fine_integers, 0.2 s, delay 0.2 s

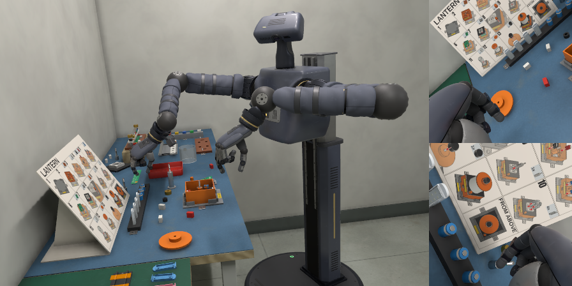R 620 -144 94, 0 -35 -94, 100 1 0, 14, tips 15 26 124, 15 68 125, 6 43 74, -10 40 66, -22 39 60. L 450 291 191, 0 0 -100, -91 42 0, 22, tips 15 -21 124, 15 -74 126, 6 -43 74, -10 -40 66, -21 -39 59. Base. Camera 904 1241 555, -38 -89 -26, -91 41 -9
61998,-14355,9391,20206,20372,-3616,1413,1462,2618,12427,1502,6769,12497,635,4295,7406,-973,4024,6595,-2151,3880,5961,45047,29121,19062,-16882,26489,-41,2238,1489,-2104,12424,1519,-7352,12593,625,-4333,7385,-971,-4050,6611,-2100,-3872,5922,0,0,0

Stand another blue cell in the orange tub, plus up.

62554,-14964,6987,20205,20357,-3555,1716,1462,2418,12427,1502,6969,12497,627,4311,7435,-975,4028,6599,-2132,3872,5961,45047,29107,19056,-16879,26487,-35,2247,1503,-2071,12425,1512,-7328,12589,621,-4344,7408,-977,-4054,6595,-2075,-3863,5918,1,0,2
